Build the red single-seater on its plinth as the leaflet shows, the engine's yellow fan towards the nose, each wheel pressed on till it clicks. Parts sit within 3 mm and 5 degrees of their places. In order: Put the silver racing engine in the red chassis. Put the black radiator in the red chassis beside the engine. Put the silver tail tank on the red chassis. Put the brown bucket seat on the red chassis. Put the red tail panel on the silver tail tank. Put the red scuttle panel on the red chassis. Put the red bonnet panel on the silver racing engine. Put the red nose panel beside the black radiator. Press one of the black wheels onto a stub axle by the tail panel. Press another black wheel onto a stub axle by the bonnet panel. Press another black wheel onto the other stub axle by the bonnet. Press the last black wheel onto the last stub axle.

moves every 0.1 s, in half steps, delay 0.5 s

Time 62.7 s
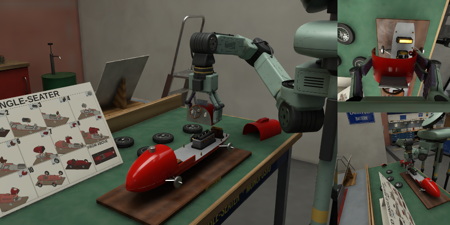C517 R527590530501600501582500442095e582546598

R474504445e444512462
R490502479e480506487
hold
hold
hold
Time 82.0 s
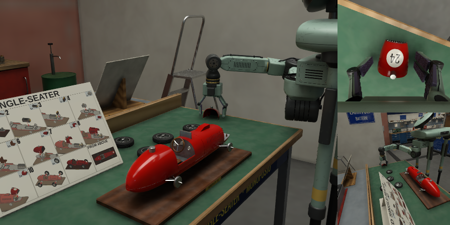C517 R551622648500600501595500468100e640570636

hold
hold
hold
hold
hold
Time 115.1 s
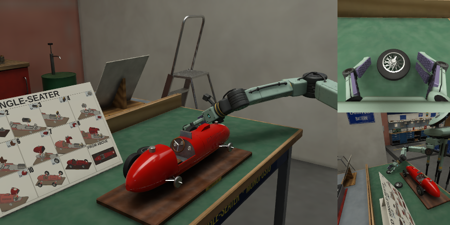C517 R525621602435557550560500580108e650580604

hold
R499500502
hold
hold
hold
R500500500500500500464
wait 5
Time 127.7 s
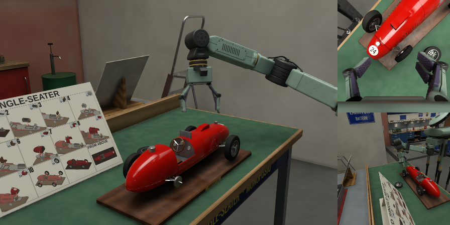C517 R525588547503594467400500491108e605564580

R431518493471528508500e483526489
R429518495473528509500e486534489
R432520494472526510500e485544490
R432526494474526512500
R434536496475526513500
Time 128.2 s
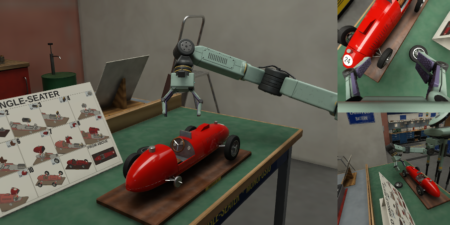C517 R507592547492582444401501515108e597572575

R450556496482520510500
R468572498488512507500
R487552499494506506500
R496518500
hold
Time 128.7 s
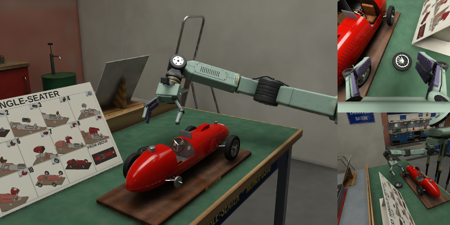C517 R489599545471565430408500539108e593582572

hold
R494530487
R490554475
R492556476499500497500
R496540488
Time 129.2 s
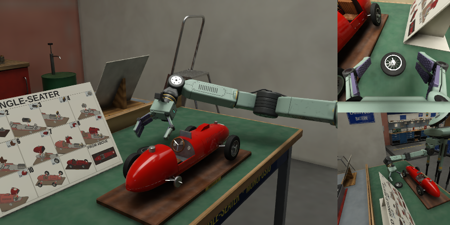C517 R483610545462557427411500546108e594591572

R498522496500500500500
hold
hold
hold
R502500501500500500464
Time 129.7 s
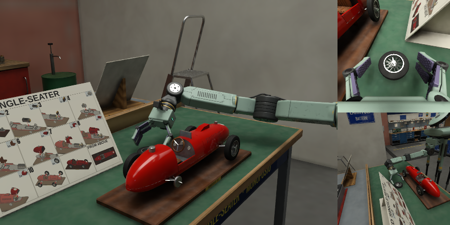C517 R482619541463558427411501546108e593596571

Re504494505
hold
hold
hold
hold
hold
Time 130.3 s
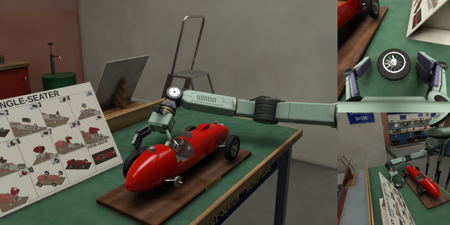C517 R482621541463557427411500546106e593597571

hold
hold
hold
hold
hold
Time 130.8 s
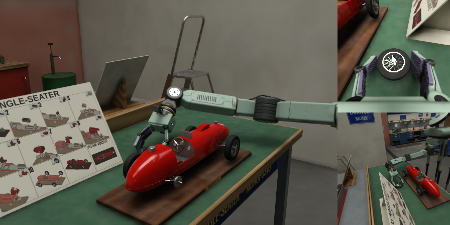C517 R482621541463557427411500546083e593596571

R500456500
R498410499
R500384500
R501390498
R503394495503498499500
R509396487506494499500e487426472
R522420469513486494500e485428464
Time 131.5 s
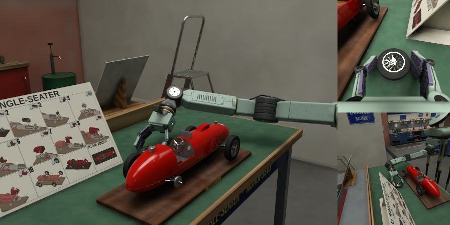C517 R482619541463557427411501546083e593595571

R534450455523480491500e483440463
R539474447525476490500e487454468
R542482446525474490500
R544484447527474491500
R544484447529474492500
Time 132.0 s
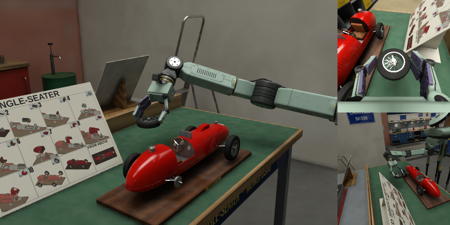C517 R483589540465559428410500544083e590578567

R542484446529474495500
R541484448528474497500
R542484446528474497500
R539486447528476497500
R537486446529474500500
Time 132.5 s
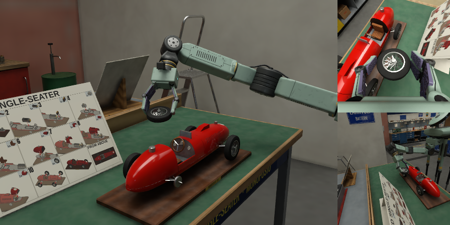C517 R494580525486579440402500522083e587564557

R534488448528474501500e497470467
R531488444528474501500e499468461
R530490443528476504500e496470462
R525492442527476506500e497474460
R524494444527474506500
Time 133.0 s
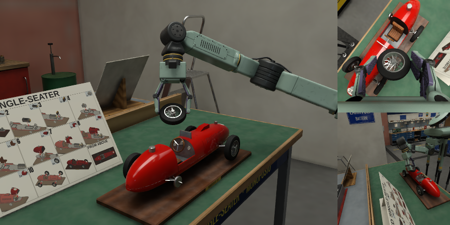C517 R504577512499591459400500501083e585558551

R521494442526474507500
R517496440527476510500
R517498440527476510500
R516498439526476512500
R512500437525474513500
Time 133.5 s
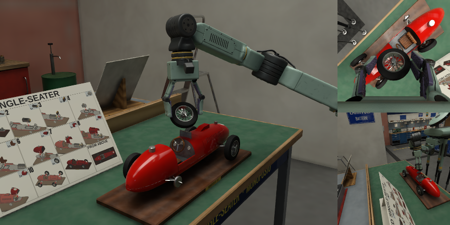C517 R512574497503599484403499477083e585550542

R508500439523476512500
R508502436524474515500e503482452
R509502434522474517500e505482456
R508500436521476519500e505486458
R508502436520476517500e504490460
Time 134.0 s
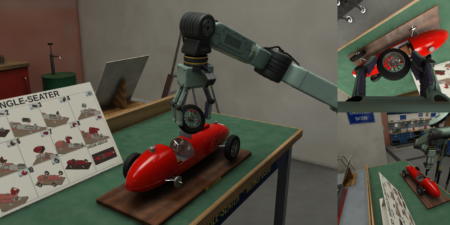C517 R517574481495599510411500455083e584546530

R509504434520474520500
R507510438519474522500
R501534451517478518500
R494560465510484514500
R487580487505490508500e485526505
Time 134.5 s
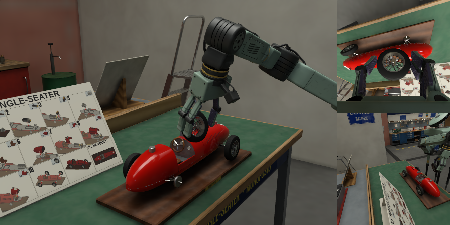C517 R519574463475592529425500434083e585541515

R485584505e484528514
R484586514500500500500e483534515
R484584514e483538515
R484588514e482540512
R485580512e485536512
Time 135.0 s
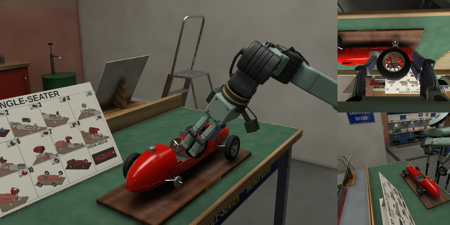C517 R519584449455582535439500421083e583544511

R491550506
R496518502
hold
hold
R494498506
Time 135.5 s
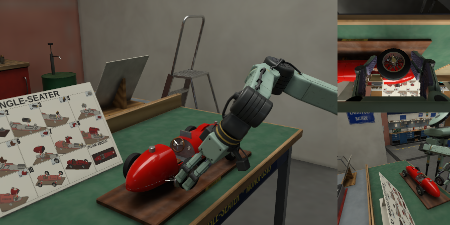C517 R515607453454582535439500421083e579554514

R488498511
R484500514
R485500512
R486500510
R487498509
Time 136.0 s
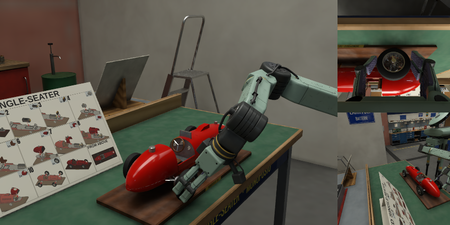C517 R514611453454582535439500421083e578556515

R490498508
R489498510
R487500509
R487500509
hold
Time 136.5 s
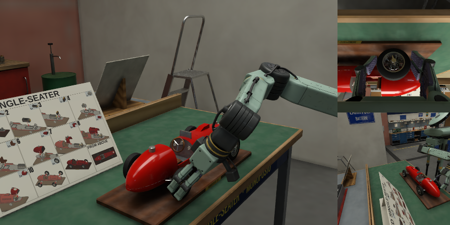C517 R510611456454582535439500421083e578556516

hold
R495500504
R499500502
R504500498
R508498495
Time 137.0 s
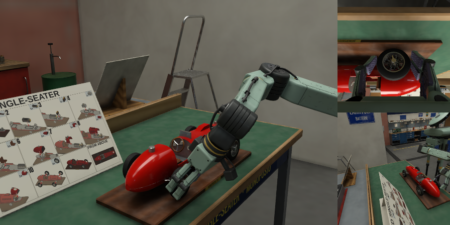C517 R510611457455582534439500420083e578557516

Re502492497
hold
hold
hold
R508500495500500500520
hold
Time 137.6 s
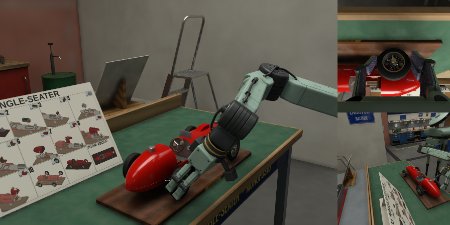C517 R510611457454582535439500420083e578557516

hold
R500498500
hold
hold
hold
hold
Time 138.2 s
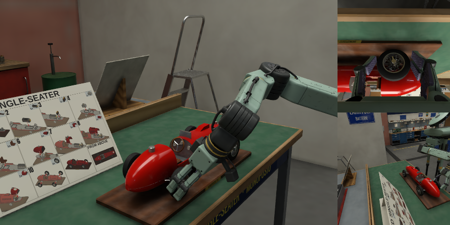C517 R511611456454582535440500420091e578556516

R514466490
R525430480
R528408478e518454483
R522408484500500500517e521454482
R514402490e521458482
R507402493e520462480
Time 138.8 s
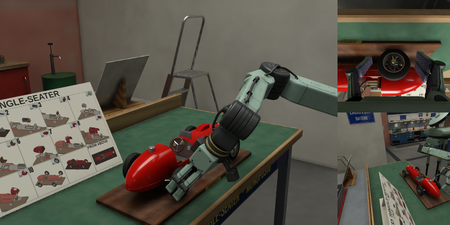C517 R511611456454582535439500421103e578556516

R504436498
R500478500
hold
hold
hold
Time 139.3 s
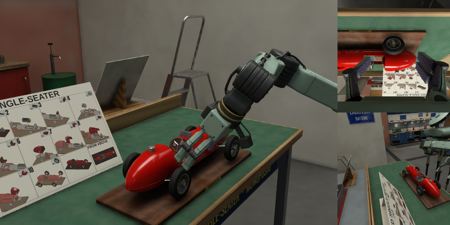C517 R516585451454582534440500420112e583546512

hold
hold
hold
hold
hold
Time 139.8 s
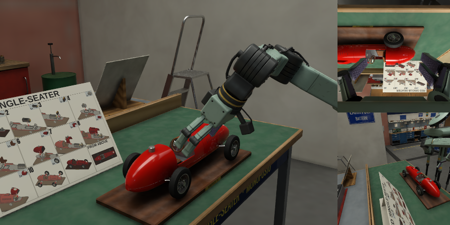C517 R517580451454582535440500420120e584542510

hold
hold
hold
hold
hold
